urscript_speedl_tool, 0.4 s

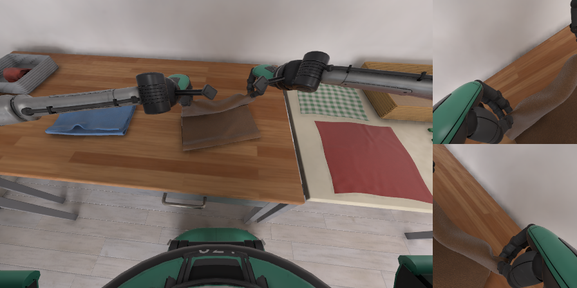R 122 358 440, -13 97 22, -35 -26 90, 0, tips 15 43 122, 18 58 125, 5 58 125, -13 51 122, -28 54 109. L -92 354 393, 5 96 27, 0 27 -96, 0, tips 18 -44 121, 23 -60 126, 5 -58 125, -13 -53 122, -28 -55 109. Base. Head 0 49. Camera 1267, 0 84 55, 100 0 0

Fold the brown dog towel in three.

speedl(in_tool([0.010, -0.076, 0.030, -0.15, -0.01, -0.01]), a=5) # right
rq_move(255) # right
set_thumb([0.000, 0.000, 0.000]) # right
set_index([0.000, 0.000, 0.000]) # right
set_middle([0.000, 0.000, 0.000]) # right
set_ring([0.000, 0.000, 0.000]) # right
set_little([0.000, -0.004, 0.000]) # right
speedl(in_tool([0.012, 0.075, 0.029, 0.16, -0.01, 0.01]), a=5) # left
rq_move(255) # left
set_thumb([0.000, 0.000, 0.000]) # left
set_index([0.000, 0.000, 0.000]) # left
set_middle([0.000, 0.000, 0.000]) # left
set_ring([0.000, 0.000, 0.000]) # left
set_little([0.000, 0.000, 0.000]) # left
set_base([0.000, 0.000, 0.000])
set_head([0.00, 0.00])
